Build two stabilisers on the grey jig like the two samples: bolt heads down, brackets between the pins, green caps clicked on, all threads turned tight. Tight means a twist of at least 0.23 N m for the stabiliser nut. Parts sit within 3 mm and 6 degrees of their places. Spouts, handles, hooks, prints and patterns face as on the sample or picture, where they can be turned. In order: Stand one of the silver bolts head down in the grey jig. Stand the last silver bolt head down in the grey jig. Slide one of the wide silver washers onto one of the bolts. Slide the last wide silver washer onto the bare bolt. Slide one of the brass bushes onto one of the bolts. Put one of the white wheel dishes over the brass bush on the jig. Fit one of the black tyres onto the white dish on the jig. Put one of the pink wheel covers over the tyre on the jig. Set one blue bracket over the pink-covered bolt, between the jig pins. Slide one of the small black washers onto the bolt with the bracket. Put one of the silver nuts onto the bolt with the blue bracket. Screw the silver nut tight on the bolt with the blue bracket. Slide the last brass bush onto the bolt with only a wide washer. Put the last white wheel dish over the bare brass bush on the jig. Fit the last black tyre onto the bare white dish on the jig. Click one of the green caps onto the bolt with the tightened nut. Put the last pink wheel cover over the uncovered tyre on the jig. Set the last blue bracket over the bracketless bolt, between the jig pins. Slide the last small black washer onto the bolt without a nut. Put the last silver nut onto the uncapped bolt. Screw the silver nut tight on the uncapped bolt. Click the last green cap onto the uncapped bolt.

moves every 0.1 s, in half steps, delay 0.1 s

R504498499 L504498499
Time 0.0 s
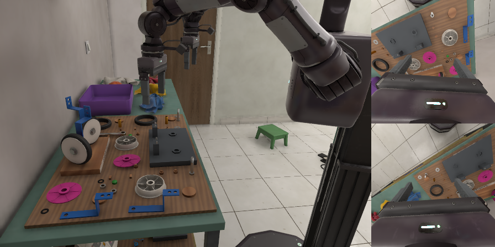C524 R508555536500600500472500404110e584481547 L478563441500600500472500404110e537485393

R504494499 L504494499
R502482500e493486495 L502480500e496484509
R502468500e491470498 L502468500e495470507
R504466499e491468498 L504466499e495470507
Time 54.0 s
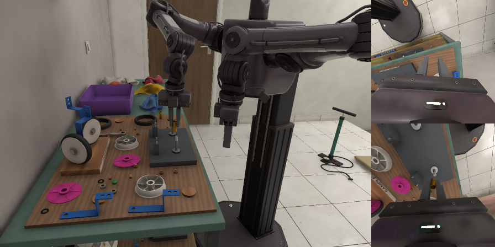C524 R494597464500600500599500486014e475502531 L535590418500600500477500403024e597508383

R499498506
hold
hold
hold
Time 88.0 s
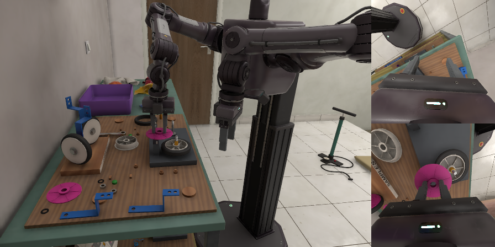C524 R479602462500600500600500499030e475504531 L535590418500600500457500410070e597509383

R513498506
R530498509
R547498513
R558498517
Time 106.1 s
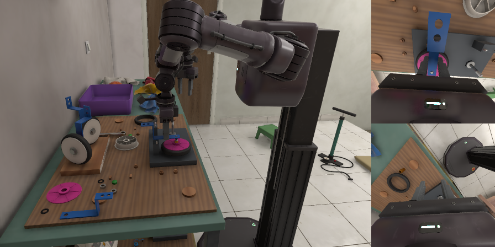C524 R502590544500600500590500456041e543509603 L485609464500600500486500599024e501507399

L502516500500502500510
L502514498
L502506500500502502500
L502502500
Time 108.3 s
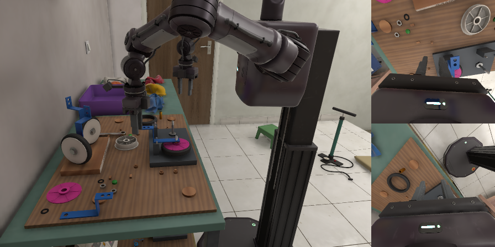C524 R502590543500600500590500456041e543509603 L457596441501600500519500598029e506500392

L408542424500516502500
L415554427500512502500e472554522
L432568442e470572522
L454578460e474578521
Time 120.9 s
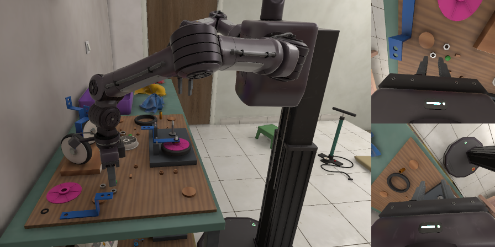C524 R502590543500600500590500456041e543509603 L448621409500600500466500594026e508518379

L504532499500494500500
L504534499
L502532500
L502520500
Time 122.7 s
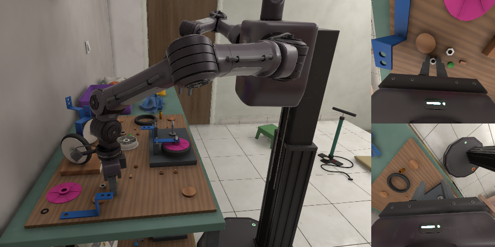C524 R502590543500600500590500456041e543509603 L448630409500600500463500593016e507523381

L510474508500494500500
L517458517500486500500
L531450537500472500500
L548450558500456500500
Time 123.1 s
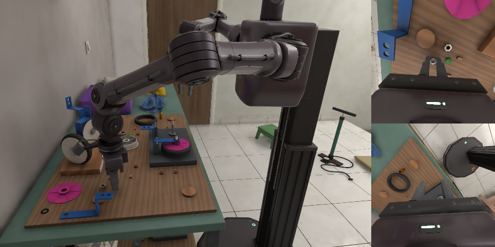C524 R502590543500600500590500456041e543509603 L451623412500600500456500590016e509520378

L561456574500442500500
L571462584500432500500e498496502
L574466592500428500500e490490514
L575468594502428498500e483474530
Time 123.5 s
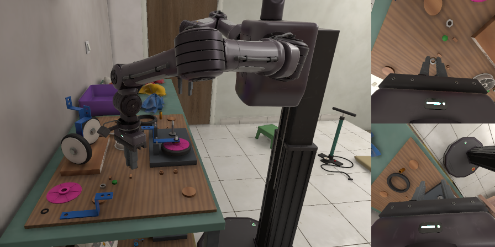C524 R503590543500600500590500456041e543509603 L464614429499600500421500561016e510518378

L574470592502428498500e479466541
L574470590500428500500e477464549
L572472588500430500500e476468553
L568474581502434500500e478474555
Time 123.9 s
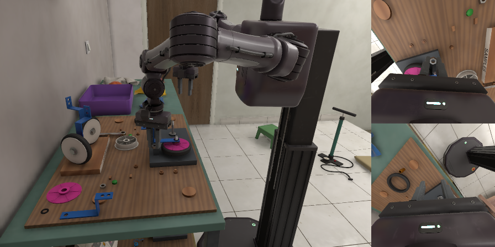C524 R502590543500600500590500456041e543509603 L478608447499600500402499518016e506512384

L558478568502442498500e481476552
L547480556502452498500e484486546
L534484542502466500500e488498535
L525492526500476500500e494488523
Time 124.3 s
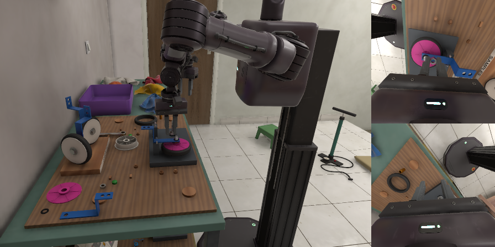C524 R502590544500600500590500456041e543509603 L492602465500600500404500471016e502506397

L517496513500486500500e497486519
L507496505e500486512
Le501490506
L502498498
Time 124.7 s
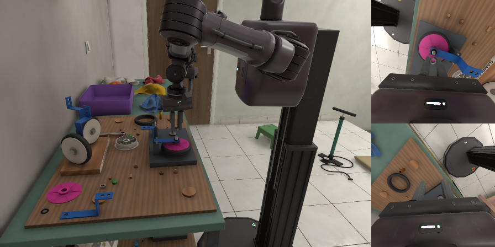C524 R502590544500600500590500456041e543509603 L495602468500600500407500463016e502503400

hold
hold
L502500498500498500500
hold
hold
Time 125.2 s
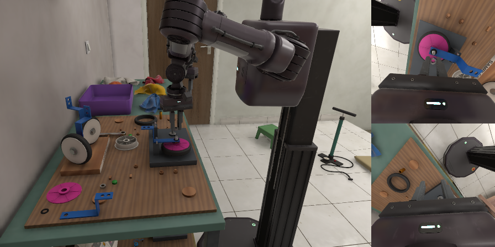C524 R502590544500600500590500456041e543509603 L495602467500600500407500463016e502503400

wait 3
L503500495
L505504493
L504512489
L506520487
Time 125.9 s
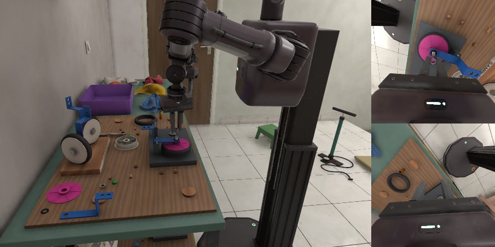C524 R502590544500600500590500456041e543509603 L495603466500600500407500462016e502504399

L504522491
L504520497
L502518500
L502514498
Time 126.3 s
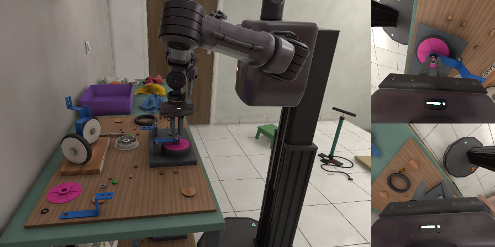C524 R502590544500600500590500456041e543509603 L495608466500600500407500463015e501507399

L502508498
L502504498
hold
hold
L502500498500530500500
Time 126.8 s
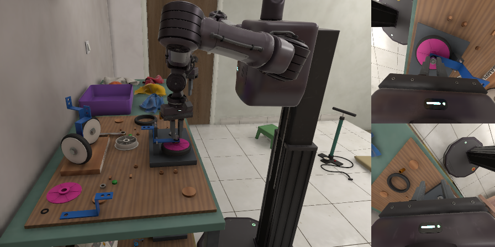C524 R503590544500600500590500456041e543509603 L495609465500600500407500463015e500508399

L502500498500562500500e502486510
L502500498500582500500
L502500498500596502500
L502500500500604502500e505476513
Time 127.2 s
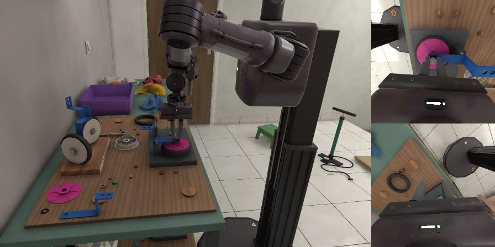C524 R502590544500600500590500456041e543509603 L495609465500600500401500511016e501504401

L502500500500606500500
L502500500500604500500e505474513
L502500500500604500500
L502500500502606500500
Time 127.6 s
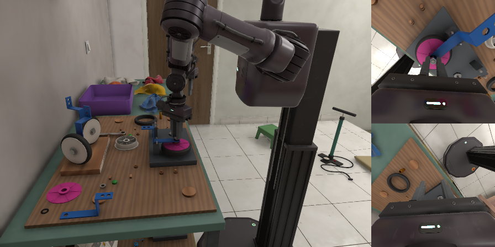C524 R502590544500600500590500456041e543509603 L495609465500600500439500579016e502498404

L502500500502606500500e507476515
L502500500502604502500
L502500500500604502500
L502500500500604500500e508476521
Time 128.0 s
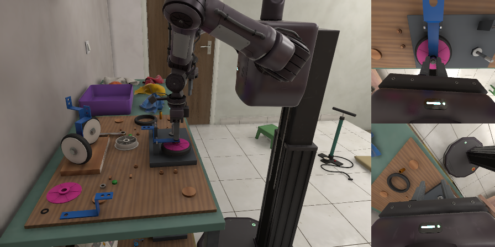C524 R502590543500600500590500456041e543509603 L495609465500600500514500599016e504493408

L502500500500606500500
L502500500502606500500
L502498500502604500500e503492506
L502498500502604500500
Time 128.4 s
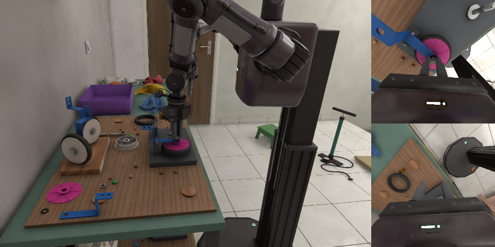C524 R502590544500600500590500456041e543509603 L495609466500600500581500558015e506489411

L502498500500604500500e498504498
L502498500500604500500
L502498500502604500500e500500500
L502498500502606500500e500500498
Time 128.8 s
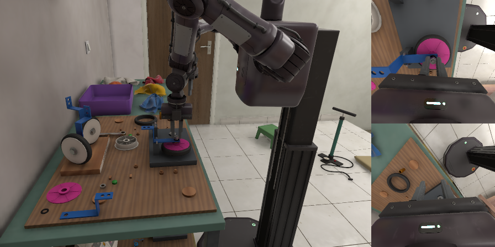C524 R502590543500600500590500456041e543509603 L495609466500600499598500482015e506488412

L502498500502600500510e500502500
L502498500500570500500
L502498500500536502500
L502498498502520502500
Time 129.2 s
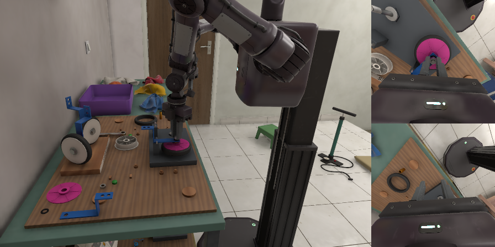C524 R502590543500600500590500456041e543509603 L495609466500600499570499428015e506487413

L502498498502518500500
L504500497500518500500
L502500498500518500500
hold
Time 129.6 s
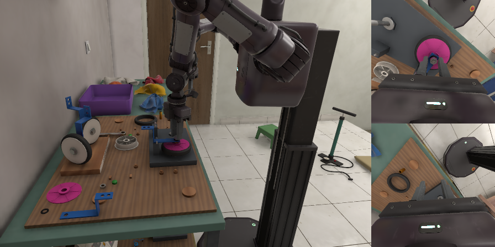C524 R502590544500600500590500456041e543509603 L495609466500600500559500419025e507487413

hold
hold
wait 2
L503500495
hold
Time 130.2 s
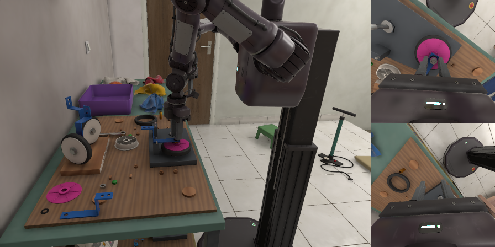C524 R502590544500600500590500456041e543509603 L495609465500600500556500417025e507487413

L504498497500502500500
hold
hold
L502500498500470500500
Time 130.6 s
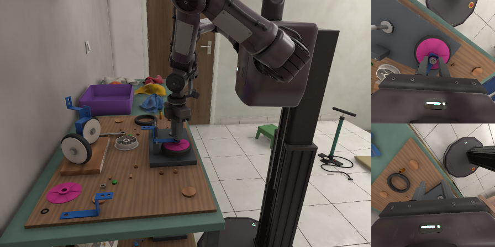C524 R502590544500600500590500456041e543509603 L495609465500600500556500417025e507486413

L500500498500438500500
L500500498500418500500
L502500498500404502500
L502498498500396502500
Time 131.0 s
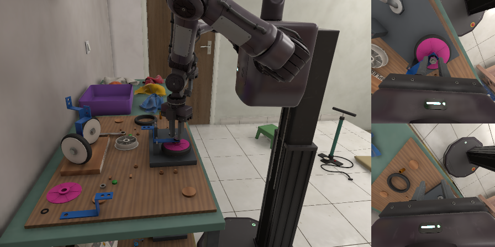C524 R502590544500600500590500456041e543509603 L495610465500600500593500463026e505491409

L504498497500394500500
L502500498500396500500e491524485
L502500500500396500500
L502498500500394500500
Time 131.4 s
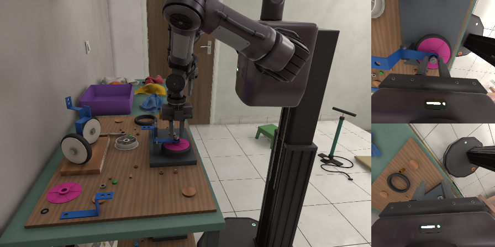C524 R502590544500600500590500456041e543509603 L495609465500600500591500541026e503497405

L504498497500396500500
L502500498500396502500e494522489
L502500498500396502500
L504500499500396500500
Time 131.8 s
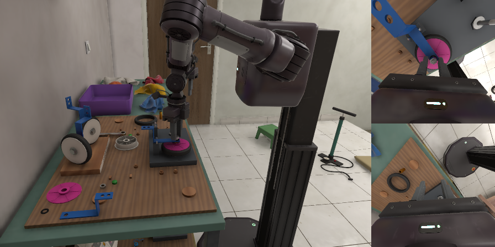C524 R502590544500600500590500456041e543509603 L495609465500600500534500594026e501502402

L502498500500394500500e495524493
L502498498500394500500
L502500498500396500500
L502500498500396500500e497520494
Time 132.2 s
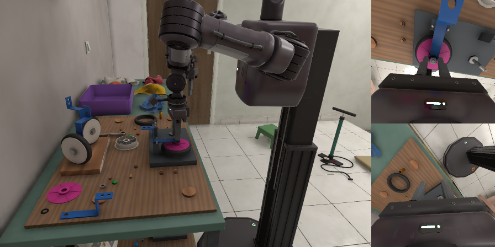C524 R502590544500600500590500456041e543509603 L495609465500600500456500590026e501508399

L502498498500396500500
L504498499500394500500
L504500499500394500500e497520494
L502500498500396500500e499500506
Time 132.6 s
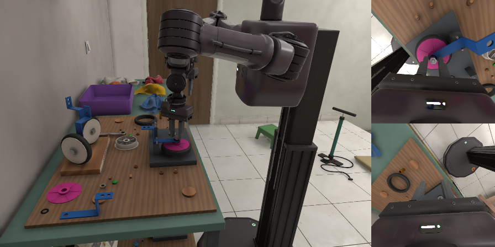C524 R502590544500600500590500456041e543509603 L495609465500600500408500540026e500511398

L502498498500396500500e501494504
L502498498500396500500
L502500498500396500500e500498500
L502500498500396500500e499494506
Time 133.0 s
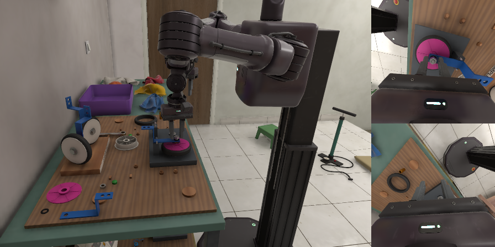C524 R502590544500600500590500456041e543509603 L495609465500600500408500462026e500512397

L502498500500398500500
L502500500500414500500
L502500498500436500474e499508496
L504498497500460500500
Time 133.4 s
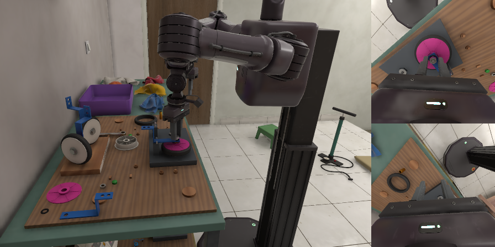C524 R502590544500600500590500456041e543509603 L495610465500600500458500409025e500513397

L504498497500480500500
L504498497500492500500
L502500498
hold
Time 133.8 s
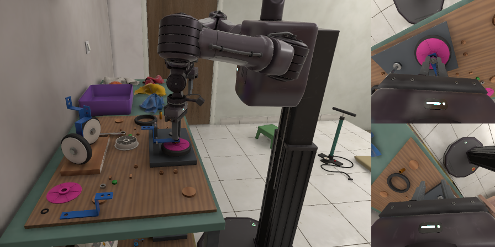C524 R502590544500600500590500456041e543509603 L495609465500600500467500406016e500514397

hold
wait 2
L502500498500528500500
L502500498500560500500
L502500498500584502500
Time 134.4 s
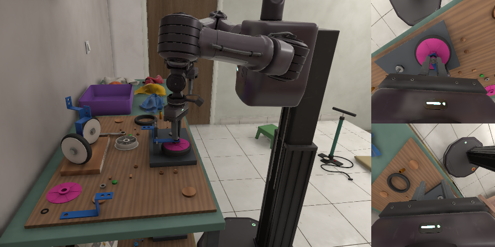C524 R502590544500600500590500456041e543509603 L495609465500600500447500415016e500513397

L504500497500598502500e501480508
L502500498500604500500
L502500498500606500500e502478512
L502500498500606500500
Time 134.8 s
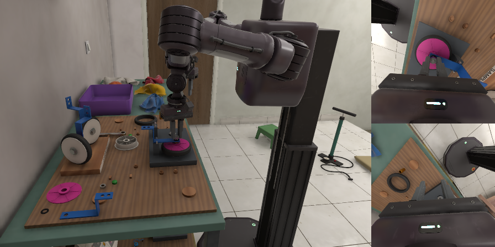C524 R503590544500600500590500456041e543509603 L495609465500600500403500477016e500508399

L502500498500606500500
L502500498500606500500e503476514
L502500498500606500500
L502500498500606502500
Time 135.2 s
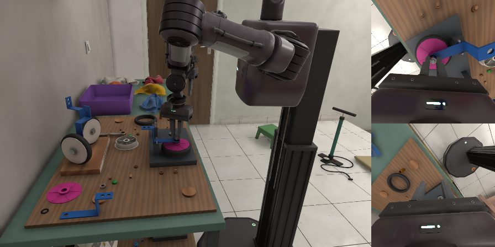C524 R502590544500600500590500456041e543509603 L495609465501600500416500555016e501503401

L502500498500606502500e505476515
L502500498500606500500
L502500498500606500500
L502500498500606502500e506476521
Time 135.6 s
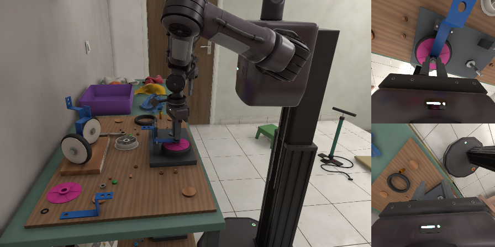C524 R503590544500600500590500456041e543509603 L495610465501600500482500598016e502498404

L502500498500606502500
L502500498500604502500
L502500498500604500500e508474523
L502500498500606500500
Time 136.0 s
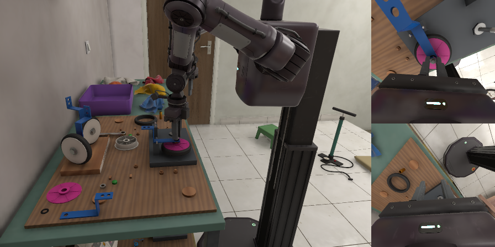C524 R502590544500600500590500456041e543509603 L495610465501600500559500581016e504492408

L502500498500606502500
L502500498500606502500e502494510
L500500498500606500500
L500500498500606500500e499500504
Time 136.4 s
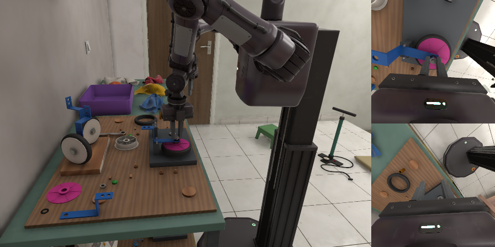C524 R502590544500600500590500456041e543509603 L495610465501600500599499513016e506489411

L502500498500606502500e498502502
L502500498500606502500e498504500
L502500498500602500510e498504500
L502500498500586500500
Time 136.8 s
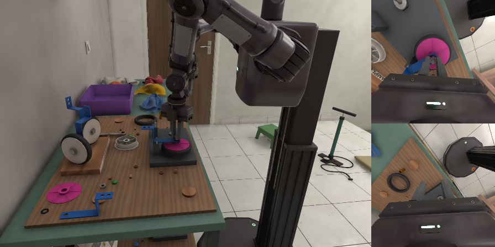C524 R502590544500600500590500456041e543509603 L495610465500600500578500438016e506489411

L502500498500564500500
L502500498500534500500
L502498500
L502498500500502502500
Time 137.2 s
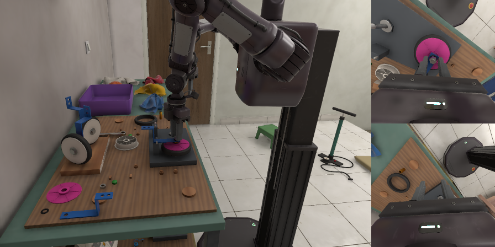C524 R502590544500600500590500456041e543509603 L495610465500600500556500417026e506488412

hold
hold
hold
L502500498500470500500
L502500498500438500500
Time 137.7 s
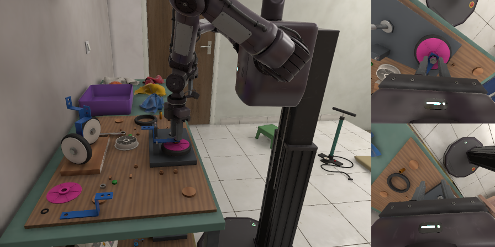C524 R502590544500600500590500456041e543509603 L495610465500600500558500419026e506488412

L502498498500414500500
L504498497500400500500
L502500498500394500500e490524481
L502500500500394500500
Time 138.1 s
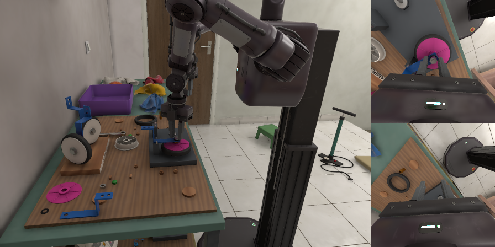C524 R502590544500600500590500456041e543509603 L495610465500600500596500474026e504493408

L502498500500394502500
L504498497500394502500
L504500497500394500500e493524485
L502500498500394500500
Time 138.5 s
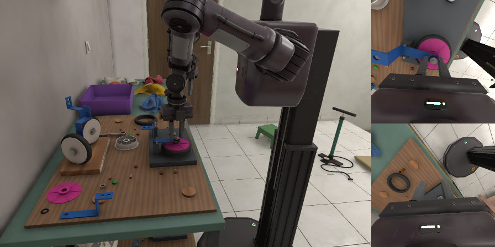C524 R502590544500600500590500456041e543509603 L495610465500600500585500552026e502499404

L502500498500392500500
L502500500500392500500e494522489
L502498500500394502500
L502498498500394502500
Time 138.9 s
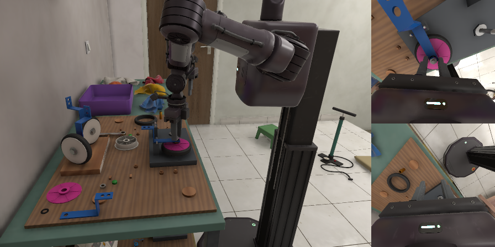C524 R502590544500600500590500456041e543509603 L495610465500600500520500598026e501504401

L504500497500394500500
L502500498500394500500e497520494
L502500498500392500500
L502498500500394500500
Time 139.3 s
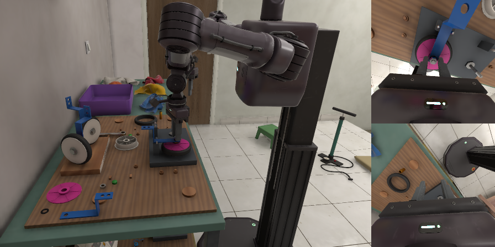C524 R502590543500600500590500456041e543509603 L495610465500600500442500582026e500510398

L502498500500394500500
L502500498500392500500e498504502
L504500497500394500500e500490502
L504498499500394500500
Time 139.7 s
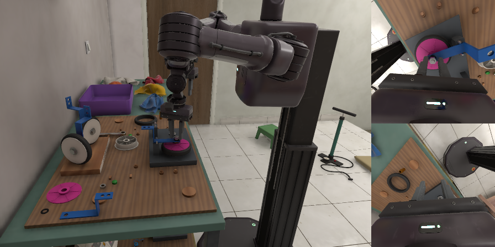C524 R502590543500600500590500456041e543509603 L495610465500600500401500513026e500511398

L504498497500394500500e500502500
L502498498500392500500e500492502
L502500498500392500500
L502500498500396500500e498518498
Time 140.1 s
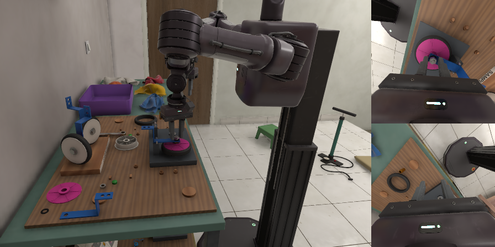C524 R502590544500600500590500456041e543509603 L495610465500600500422500437026e500512398

L502498498500414500500
L502498498500436500474
L502500500500460502500
L502500500500478502500
